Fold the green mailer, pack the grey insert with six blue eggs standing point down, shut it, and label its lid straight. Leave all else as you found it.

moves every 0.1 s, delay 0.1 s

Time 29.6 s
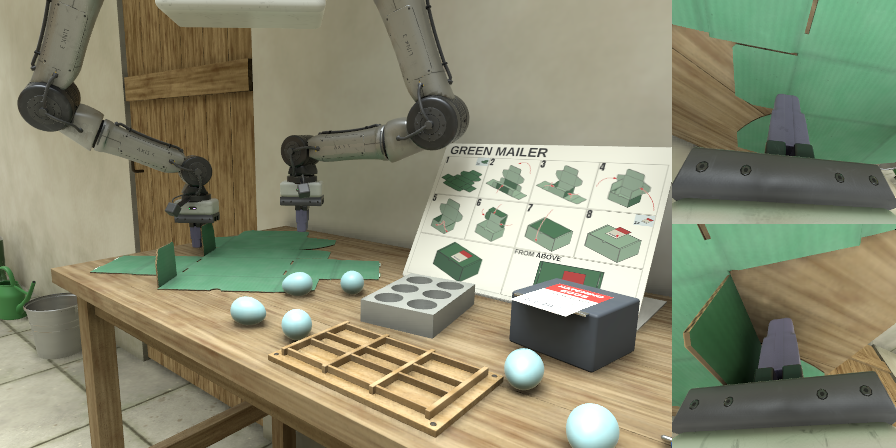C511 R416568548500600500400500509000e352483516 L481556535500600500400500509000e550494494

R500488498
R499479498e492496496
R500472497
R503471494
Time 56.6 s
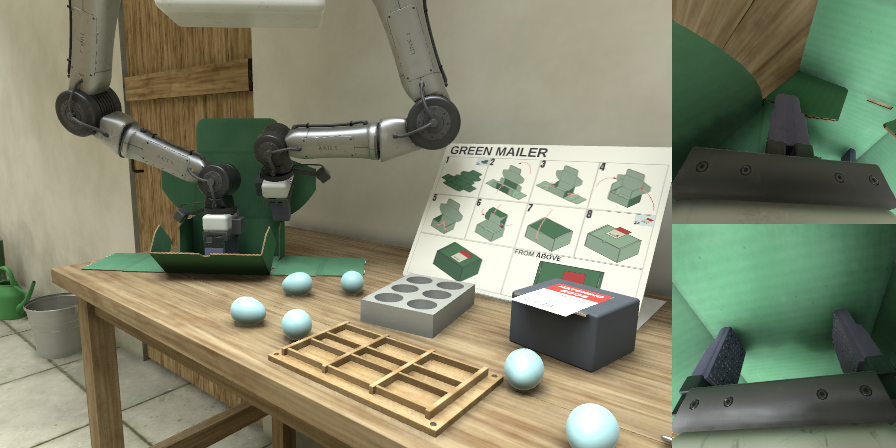C511 R439570515500600500510500600090e367486527 L470548527503591542492542410000e548494493

L501506497
hold
hold
R499500500
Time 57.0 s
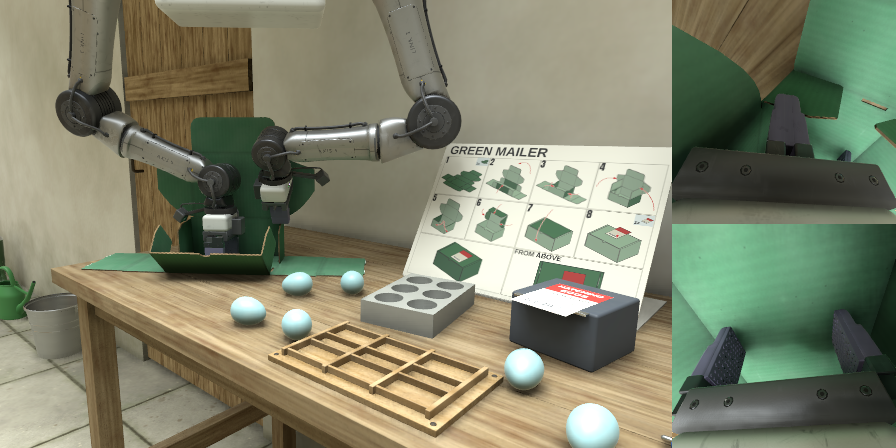C511 R439570515500600500510500600090e367486527 L470549527504590543492543410000e548494492

R499491499
R498474499
R497461498500500500488
R493458495
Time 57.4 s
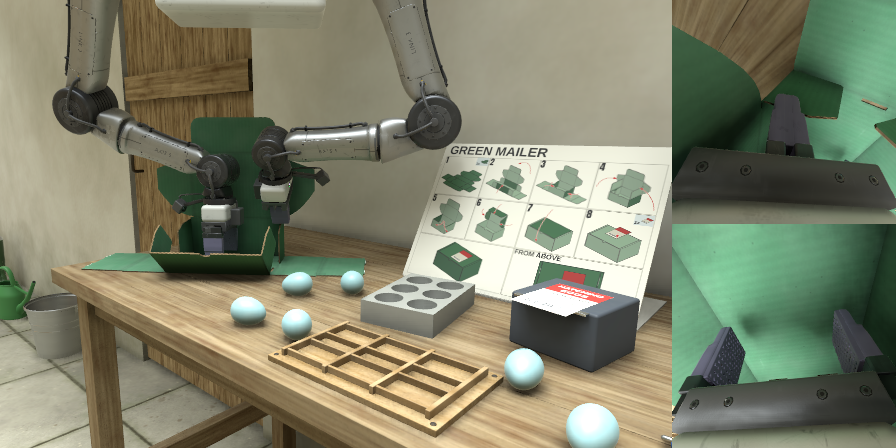C511 R438561515500600500510500600090e363484529 L470549527504590543492543410000e548494492

R488459490
R480463486
R474468482
R468477479
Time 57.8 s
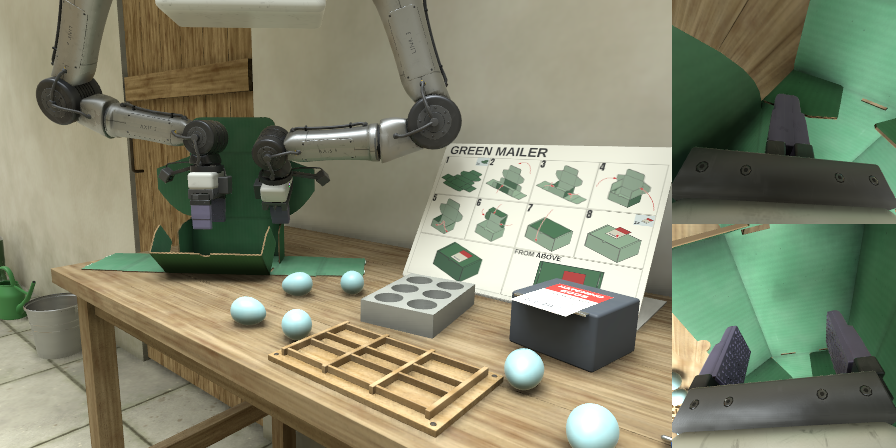C511 R430545510500600500510500600078e353479528 L470549527504590543492543410000e548494492

R464486480501500500500
R462495482
R464503484501499500500
R474511488
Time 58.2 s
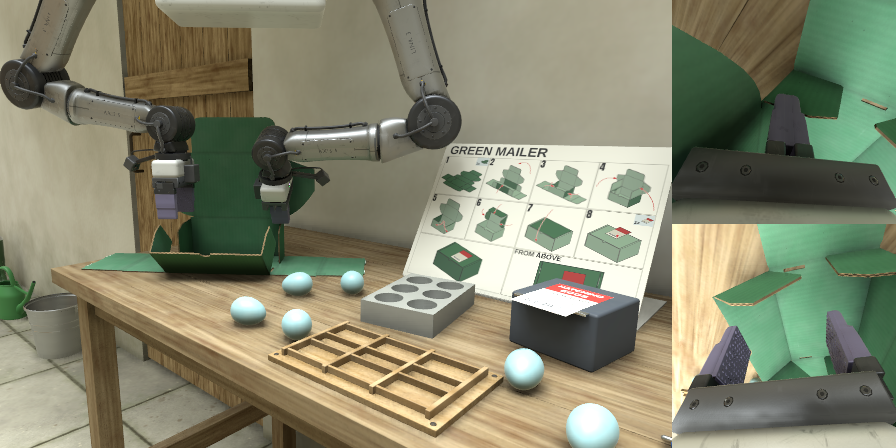C511 R413542501500600502509498600078e339471521 L470549527504590543492543410000e548494492

R485517491
R494517498
R498513503
R501506510
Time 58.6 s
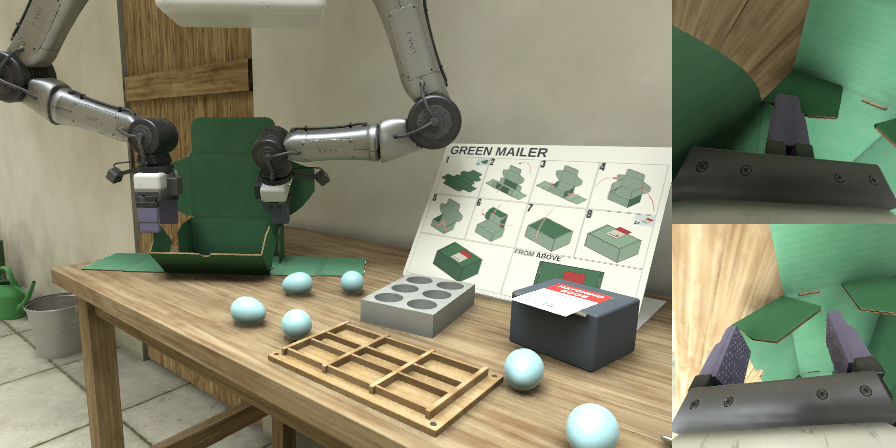C511 R410548501500600502509498600078e337471519 L470549527504590543492543410000e548494492

R502500515
R502498521501500500500
R502499523
R502502525
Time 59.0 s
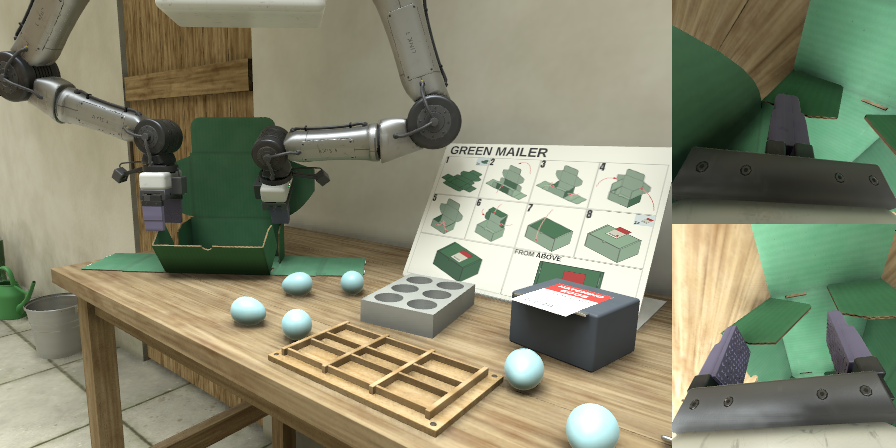C511 R411547508500600501509499600079e337469523 L470549527504590543492543410000e548494492

R502504524
R502506524
R502508521e503500505
R501509515
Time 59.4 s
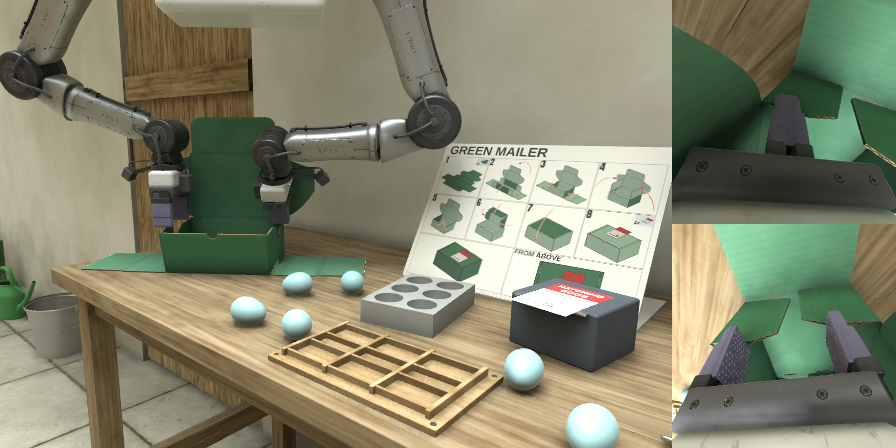C511 R412548518500600501509499600078e339467527 L470549527504590543492543410000e548494492

R500509508
R500509503
hold
R499507497
